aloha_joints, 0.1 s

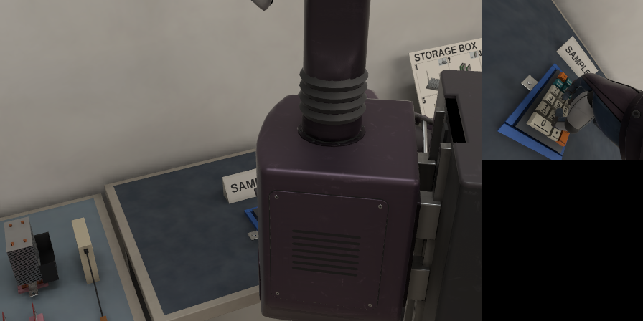R joints -59 34 36 138 17 -80 63, 160 -414 32, -17 4 -98, 53 -84 -13, 10, tips 14 23 91, 15 55 90, 5 36 62, -8 34 55, -18 33 50. Torso joints 708. Base. Camera 16 530 758, 20 -83 -52, -98 -21 -4
[-1.030, 0.585, 0.621, 2.405, 0.304, -1.398, 1.100, 0.12, 0.014, 0.023, 0.091, 0.015, 0.055, 0.090, 0.005, 0.036, 0.062, -0.008, 0.034, 0.055, -0.018, 0.033, 0.050, 0.708, 0.000, 0.000, 0.000]

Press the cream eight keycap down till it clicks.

[-1.015, 0.576, 0.586, 2.371, 0.282, -1.370, 1.096, 0.13, 0.015, 0.022, 0.091, 0.014, 0.055, 0.092, 0.005, 0.036, 0.062, -0.008, 0.034, 0.055, -0.018, 0.033, 0.049, 0.708, 0.000, 0.000, 0.000]
